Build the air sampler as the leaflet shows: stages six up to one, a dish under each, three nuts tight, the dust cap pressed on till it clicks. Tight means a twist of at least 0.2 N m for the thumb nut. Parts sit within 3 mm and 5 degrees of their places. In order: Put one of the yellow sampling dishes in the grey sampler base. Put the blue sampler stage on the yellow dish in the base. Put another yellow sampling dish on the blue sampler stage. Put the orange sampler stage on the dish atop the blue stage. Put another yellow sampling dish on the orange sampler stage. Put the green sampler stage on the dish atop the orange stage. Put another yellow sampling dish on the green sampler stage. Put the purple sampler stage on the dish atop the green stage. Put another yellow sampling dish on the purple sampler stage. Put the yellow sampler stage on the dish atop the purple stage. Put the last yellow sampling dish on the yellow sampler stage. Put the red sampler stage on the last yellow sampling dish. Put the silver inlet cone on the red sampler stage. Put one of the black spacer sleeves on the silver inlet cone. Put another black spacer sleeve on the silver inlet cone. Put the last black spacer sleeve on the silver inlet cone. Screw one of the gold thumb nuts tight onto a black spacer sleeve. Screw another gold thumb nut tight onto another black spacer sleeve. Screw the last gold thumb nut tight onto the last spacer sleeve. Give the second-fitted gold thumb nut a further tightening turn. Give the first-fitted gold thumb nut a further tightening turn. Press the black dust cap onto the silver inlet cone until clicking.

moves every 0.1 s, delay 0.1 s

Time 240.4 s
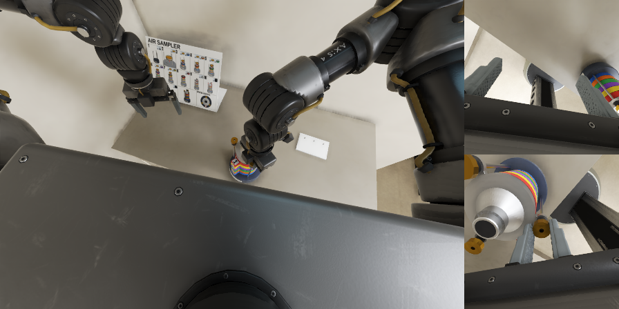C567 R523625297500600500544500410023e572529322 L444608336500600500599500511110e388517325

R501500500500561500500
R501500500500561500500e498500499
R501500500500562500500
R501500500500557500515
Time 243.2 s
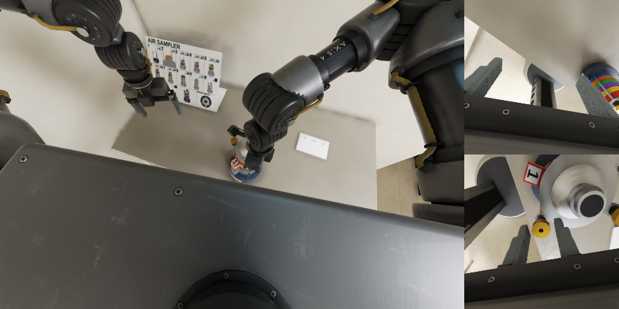C567 R523625297500600500524500597036e570527322 L444608336500600500599500511110e388517325

R500500500500439500500
R500500500500439500500e499497500
R500500500500439500500
R500499500500439500500
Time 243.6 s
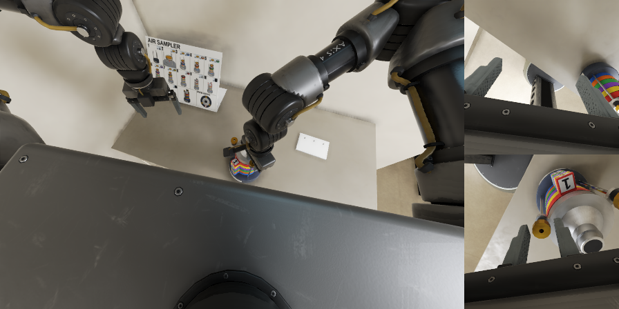C567 R523625297500600500444500583036e570527322 L444608336500600500599500511110e388517325

R500500500500438500500
R500500500499438500500e499497499
R500500500499439500500
R501500500500443500500
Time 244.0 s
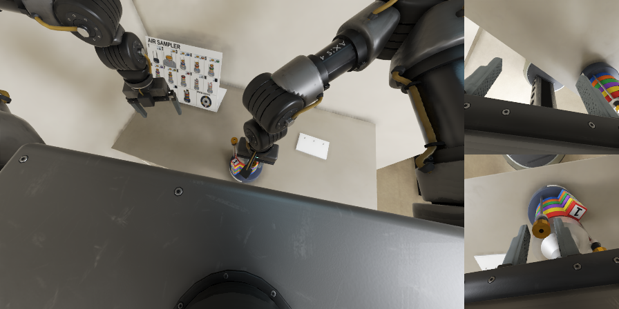C567 R523625297500600500401500513036e571527322 L444608336500600500599500511110e388517325

R501500500500462500500
R501500500500483500500
R500499500
hold
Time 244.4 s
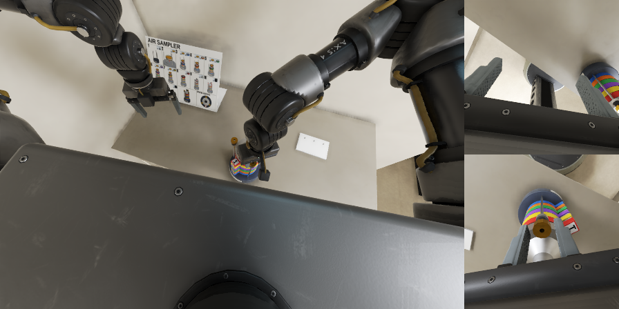C567 R524625297500600500405500470036e571526322 L444608336500600500599500511110e388517325

hold
R500500499500500500464
hold
hold
hold
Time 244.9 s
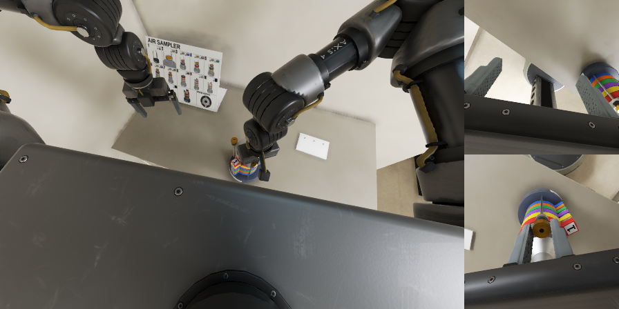C567 R523625297500600500405500469027e570526322 L444608336500600500599500511110e388517325

R500500500500513500500
R500500500500535500500
R500500500500553500500
R500500500500560500500e498500499
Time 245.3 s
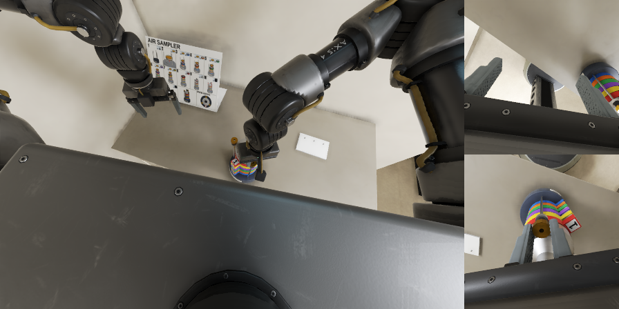C567 R523625297500600500401500489024e571526322 L444608336500600500599500511110e388517325

R500500500500561500500
R500500500500561500500
R500500500500561500500
R500500500500561500500
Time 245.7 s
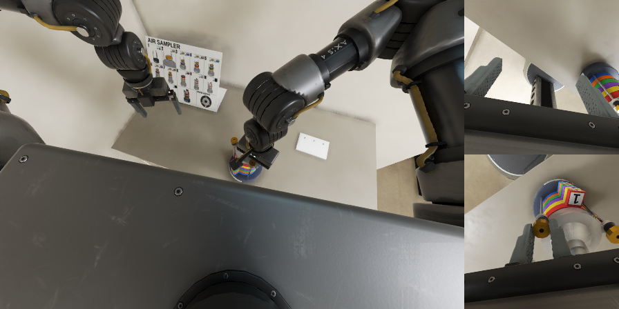C567 R523625297500600500418500557023e571526322 L444608336500600500599500511110e388517325

R500500500500561499500e498500500
R500500500500561499500
R500500500500561500500
R500500500500562500500
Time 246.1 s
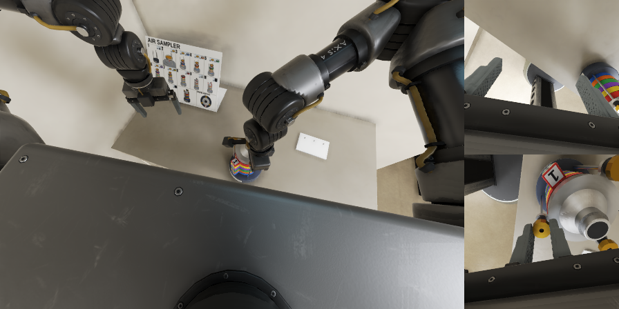C567 R523624297500600500497500600023e571527322 L444607336500600500599500511110e388517325

R500500500500561500500e500500500
R500500500500562500500
R500500500500561500500
R500500500500562500500
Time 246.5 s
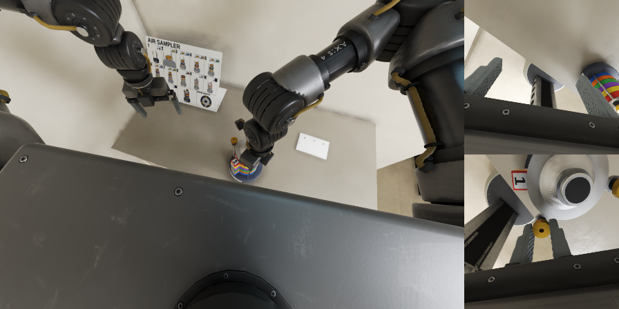C567 R523625297500600500572500570023e571528322 L444607336500600500599500511110e388517325

R500500500500561500500e500500500
R500500500500561499500
R500500500500561499500
R500500500500561500500
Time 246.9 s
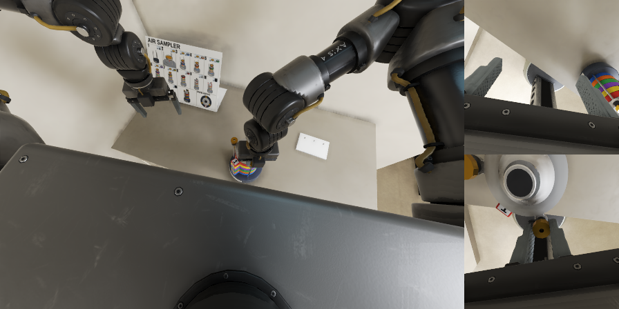C567 R523625297500600500600500493023e571528322 L444608336500600500599500511110e388517325

R500500500500562500500e500500500
R501500500500562500500
R501500500500562500500
R501500500500561500500
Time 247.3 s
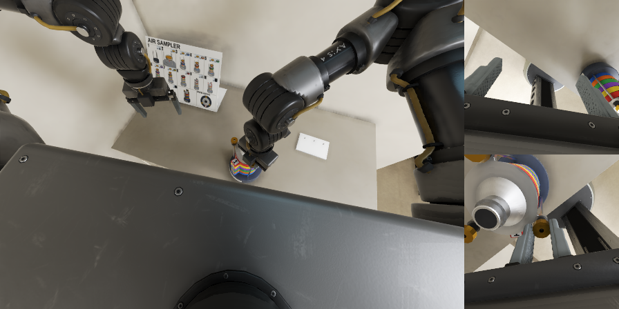C567 R523625297500600500562500421023e572529322 L444608336500600500599500511110e388517325

R501500500500561500500
R501500500500561500500e500500500
R501500500500562500500
R501500500500561500500
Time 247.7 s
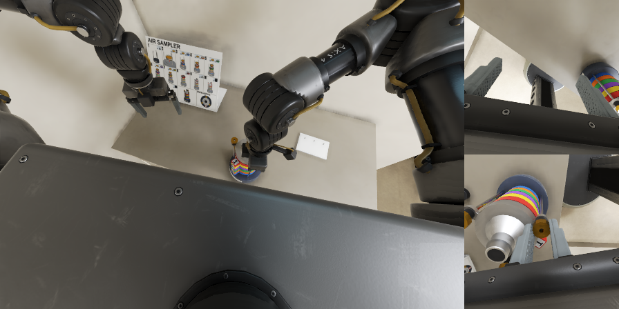C567 R523625297500600500483500401023e572530322 L444608336500600500599500511110e388517325

R501500500500549500514
R501500500500527500513
hold
hold
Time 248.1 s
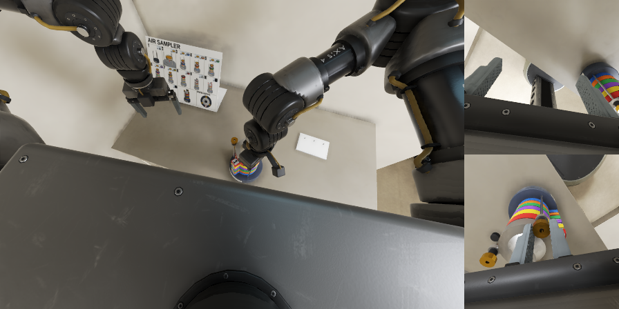C567 R524625297500600500427500431024e572530322 L444608336500600500599500511110e388517325

hold
hold
R499500500500487500500
R499500500500465500500e499496500
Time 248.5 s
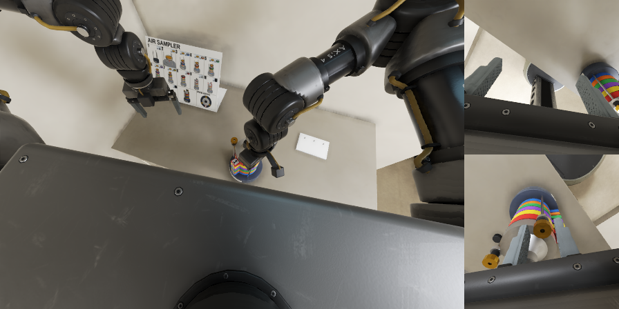C567 R524625297500600500427500431036e572530322 L444608336500600500599500511110e388517325

R500500500500447500500
R500500500500440500500
R501500499500439500500
R500500500500439500500e498497499
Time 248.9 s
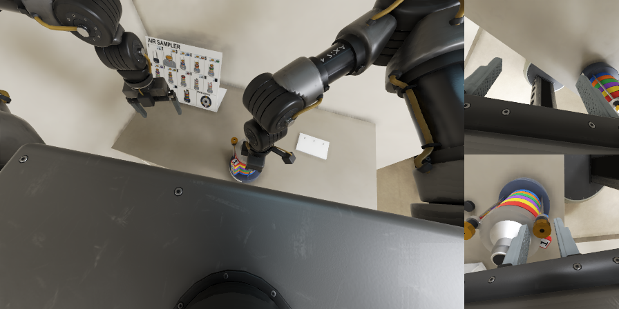C567 R523625297500600500489500401036e572530322 L444608336500600500599500511110e388517325

R500500500500439500500
R500500500500439500500
R500500499500439500500
R501500500500439500500
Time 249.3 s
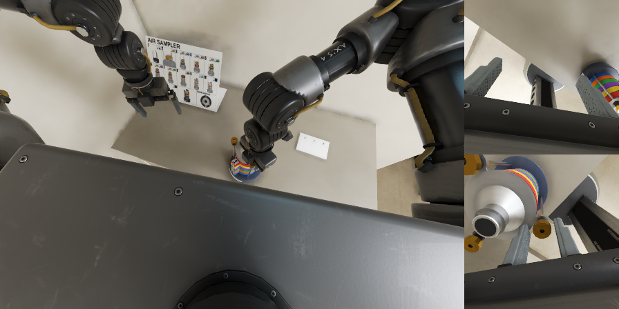C567 R523625297500600500566500425036e572529322 L444607336500600500599500511110e388517325

R500500500500439500500e498496500
R500499500500439500500
R500500500500439500500
R500500500500439500500
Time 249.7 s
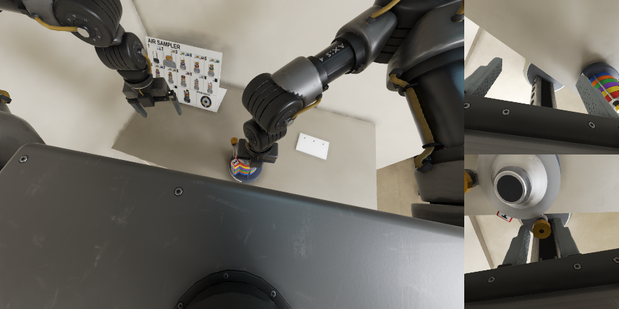C567 R523625297500600500600500498036e571528322 L444608336500600500599500511110e388517325

R500500500500439500500
R500499500500439501500
R501500500500439501500e501496499
R501500500500439500500
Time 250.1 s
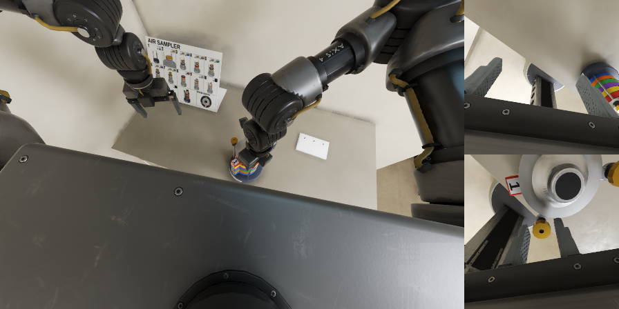C567 R523625297500600500576500565036e571529322 L444608336500600500599500511110e388517325

R500500499500438500500
R499500499500438500500
R500500500500439500500
R501500500500439500500
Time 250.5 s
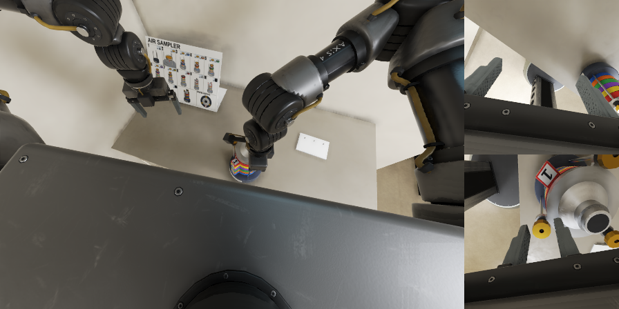C567 R523625297500600500492500600036e571527322 L444608336500600500599500511110e388517325

R501500500500439500500e500497500
R500500500500439500500
R500500500500438500500
R500500500499438500500
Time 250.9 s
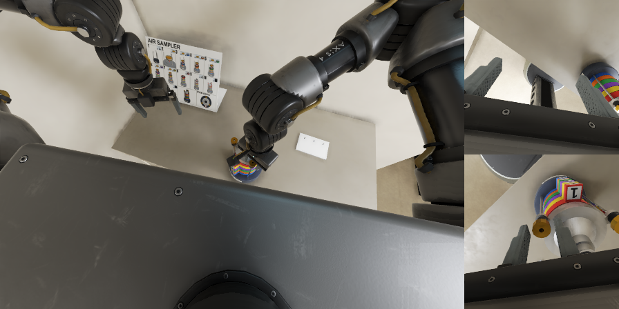C567 R523625297500600500421500561036e570527322 L444608336500600500599500511110e388517325

R500500500499439500500e499497499
R500500500500439500500
R500500499500451500500
R500499499500473500500
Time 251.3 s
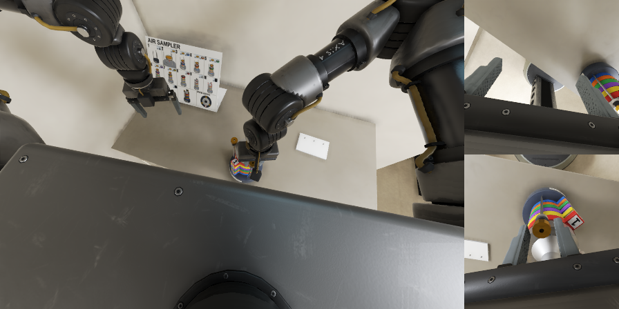C567 R523625297500600500401500483036e570526321 L444608336500600500599500511110e388517325

hold
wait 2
R501500500500500500464
hold
R500500500
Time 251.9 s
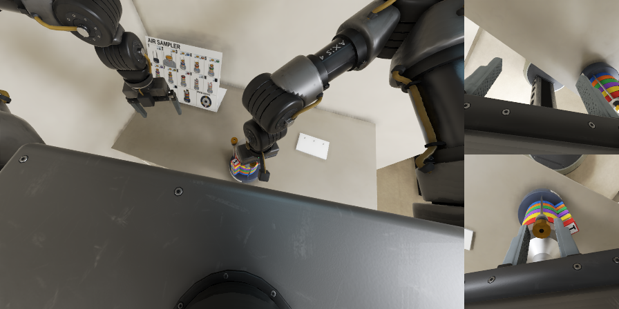C567 R523625297500600500405500469036e570526322 L444608336500600500599500511110e388517325

hold
hold
hold
R500500500500513500500
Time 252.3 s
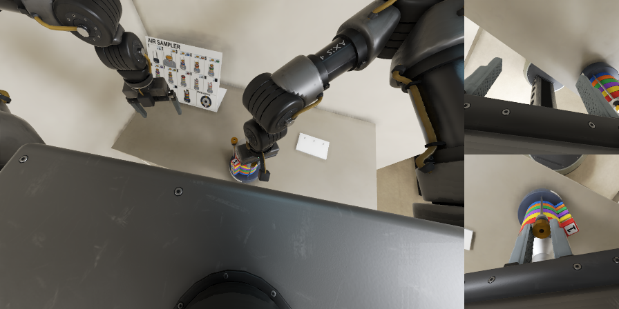C567 R523625297500600500405500469025e570526322 L444608336500600500599500511110e388517325

R500500500500535500500
R500500500500553500500
R500500500500560500500e500500500
R500500500500562500500
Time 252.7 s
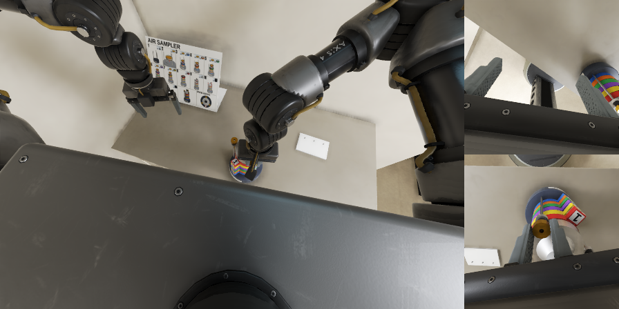C567 R523625297500600500402500519025e571527322 L444608336500600500599500511110e388517325

R500500500500561500500
R500500500500561500500
R500500500500562500500
R501500500500561499500e499499500
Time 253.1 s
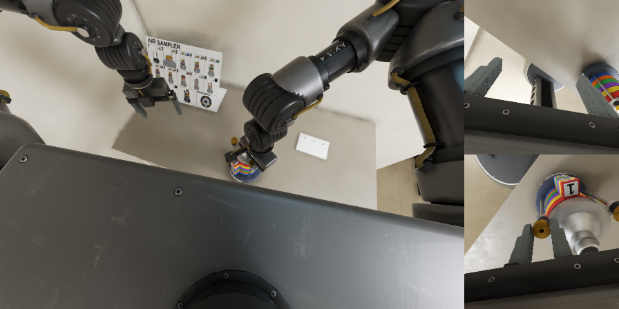C567 R523625297500600500439500579025e571528322 L444608336500600500599500511110e388517325

R501500500500562499500
R501500500500561500500
R500500500500562500500
R500500500500561500500e499500500
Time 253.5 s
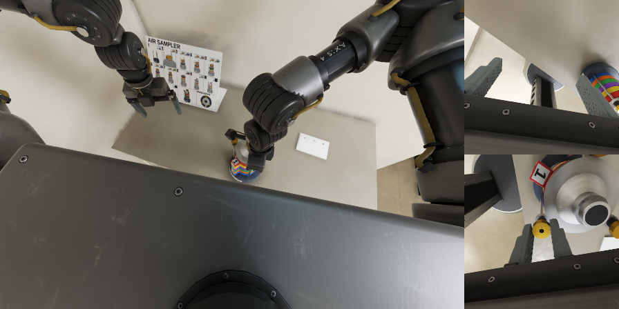C567 R524625297500600500528500596025e571528322 L444608336500600500599500511110e388517325

R500500500500561500500
R500500500500561500500
R500500500500562500500
R500500500500561500500e500500500
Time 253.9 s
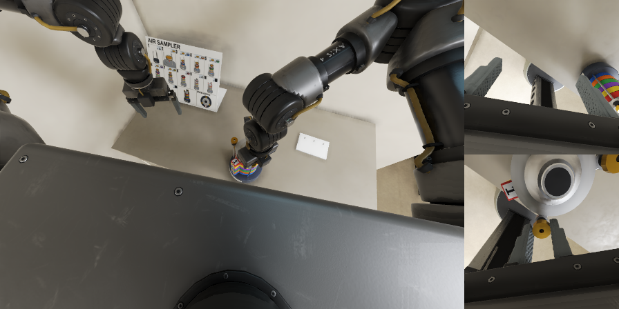C567 R523625297500600500590500544025e571528322 L444608336500600500599500511110e388517325

R500500500500561500500
R500500500500561500500
R500500500500561500500
R500500500500562500500
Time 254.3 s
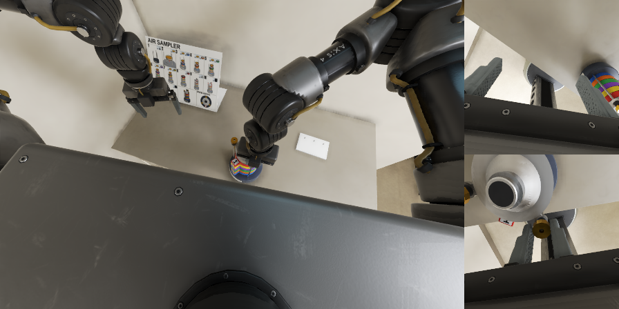C567 R523625297500600500593500463025e571529322 L444608336500600500599500511110e388517325

R500500500500562500500e500499500
R500500500500561500500
R500500500500561500500
R500500500500561500500
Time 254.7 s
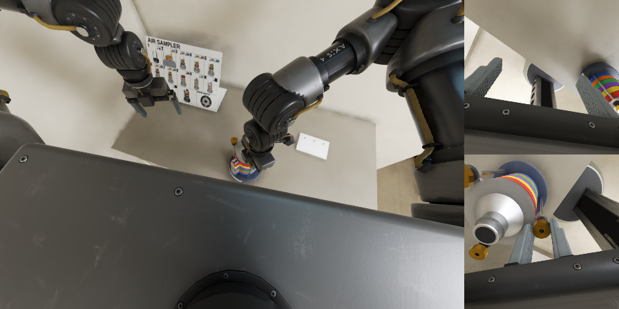C567 R523625297500600500535500406025e571529322 L444607336500600500599500511110e388517325

R500500500500561500500
R500500500500562500500e499500500
R500500500500562500500
R500500500500549500514
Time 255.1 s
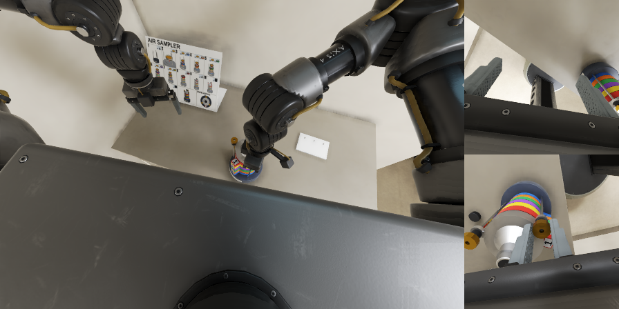C567 R523625297500600500454500411025e572530322 L444608336500600500599500511110e388517325

R500500500500526500511
hold
R500500500500501500500
R500500500500487500500
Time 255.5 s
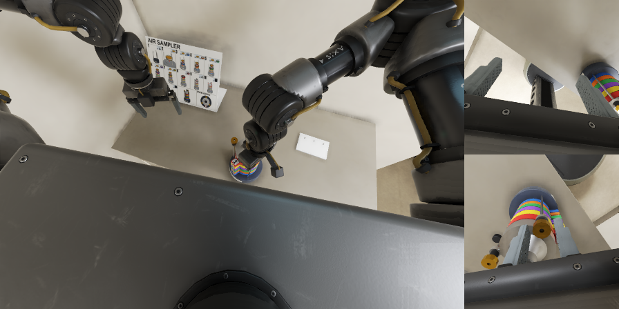C567 R523625297500600500427500432036e572531322 L444608336500600500599500511110e388517325

R500500500500465500500
R500500500500448500500e500497500
R500500500500441500500
R500500499500439500500
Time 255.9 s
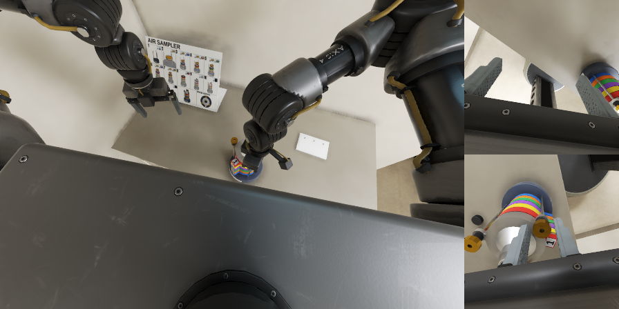C567 R523625297500600500468500405036e572530322 L444608336500600500599500511110e388517325

R501500499500439500500
R501500500500438500500e499497499
R501500500500438500500
R500499500500439500500
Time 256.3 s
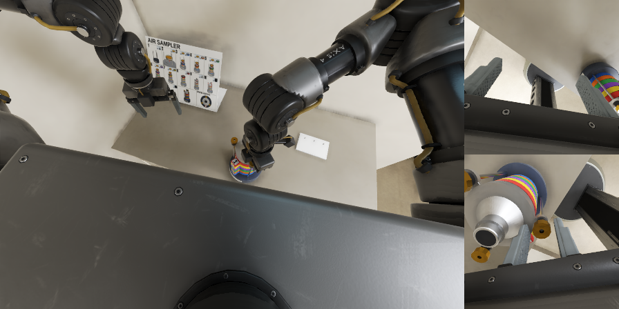C567 R523625297500600500549500413036e572530322 L444608336500600500599500511110e388517325

R500499500500439500500
R500500500500439500500
R500500500500438500500e499497500
R500500500500439500500
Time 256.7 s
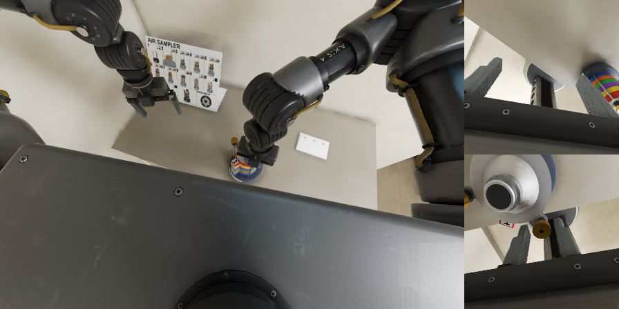C567 R523625297500600500598500478036e572529322 L444607336500600500599500511110e388517325

R500500500500439500500
R500500499500439500500
R500500500500439500500e499497500
R500500500500439500500
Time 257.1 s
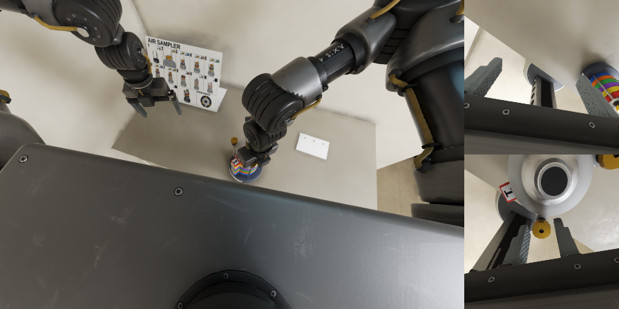C567 R523625297500600500582500557036e571529322 L444608336500600500599500511110e388517325

R500500500500439500500
R500500500500439500500
R500499500500439501500e501497499
R501499500499438501500
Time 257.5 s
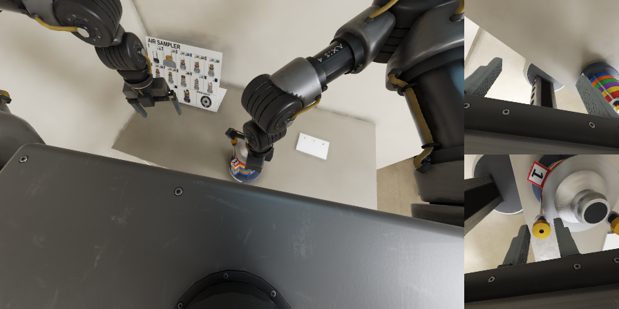C567 R523625297501600500513500599036e570528322 L444608336500600500599500511110e388517325

R501500500500438500500
R500500499500439500500
R500500499500439500500
R500500500500439500500e498497499
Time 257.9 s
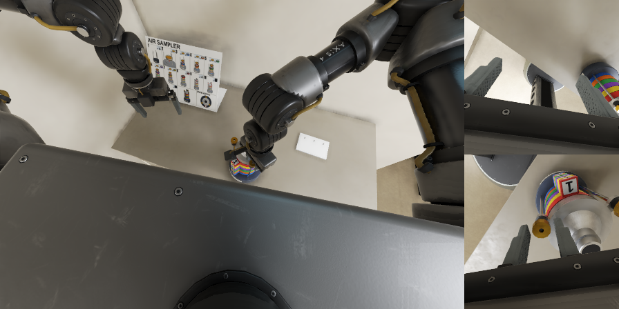C567 R523625297500600500435500576036e570527322 L444608336500600500599500511110e388517325

R500500500500438500500
R500500500500439500500
R500500500500439500500
R501500500500451500500
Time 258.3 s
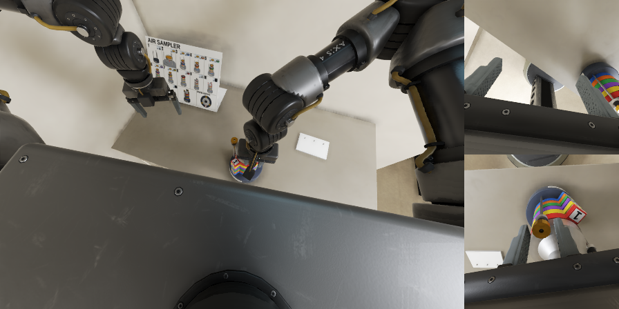C567 R523625297500600500400500504036e570527322 L444608336500600500599500511110e388517325

R501500500500473500500
hold
R500500500500499500500
hold
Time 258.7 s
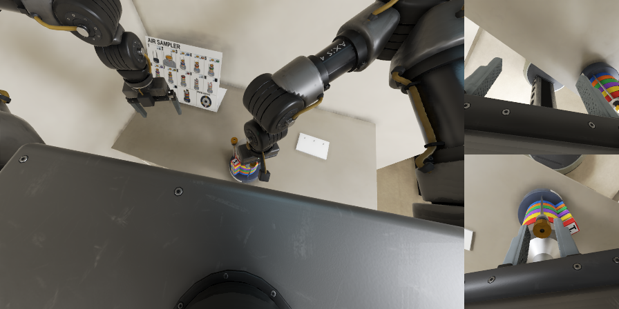C567 R524625297500600500405500470036e571527322 L444608336500600500599500511110e388517325

hold
R500500500500500500464
hold
hold
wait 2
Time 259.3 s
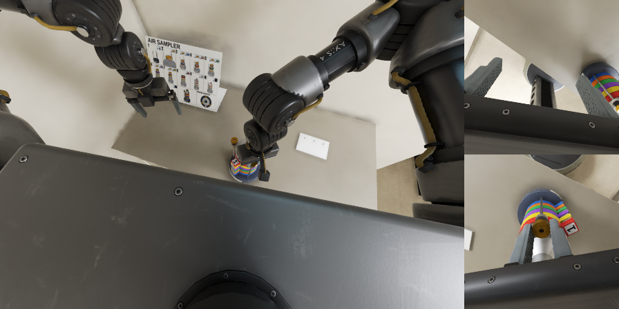C567 R523625297500600500405500469024e571527322 L444608336500600500599500511110e388517325

hold
R501500500500504500500
R501500500500523500500e498497499
R501500500500545500500
R500500499500558500500
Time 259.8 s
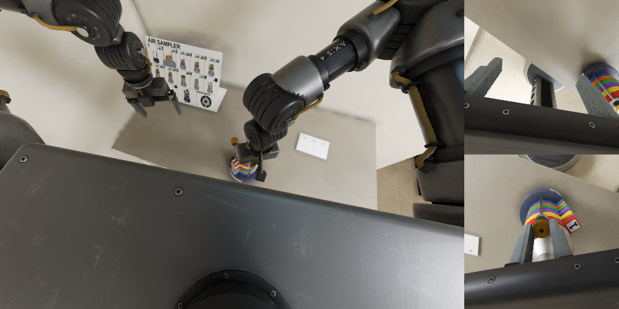C567 R523625297500600500401500488024e571527322 L444608336500600500599500511110e388517325

R500500499500561500500
R500500500500561500500
R500500500500561500500e500500500
R500500500500561500500
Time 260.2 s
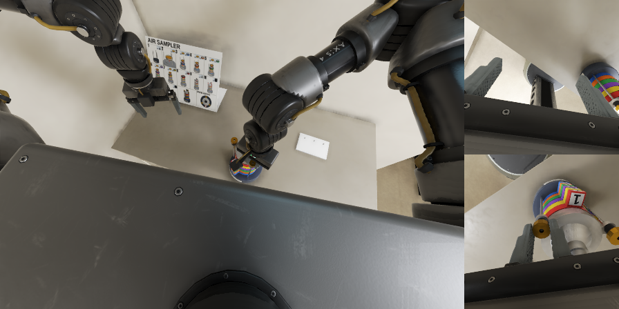C567 R523625297500600500424500565023e570527322 L444608336500600500599500511110e388517325

R500500500500562500500
R500500500500562500500
R500500500500561500500
R500500500500561500500e500499500
